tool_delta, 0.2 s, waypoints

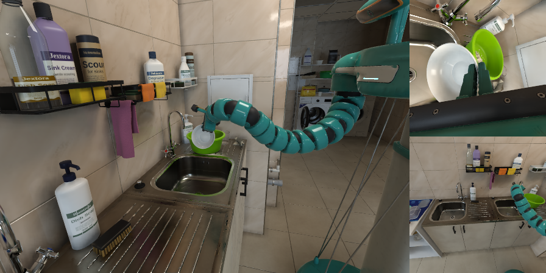R -12 245 934, -30 50 81, 16 -81 56, 5. Camera 482, -1 31 95, 100 4 0

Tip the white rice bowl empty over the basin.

R514462464517500509495
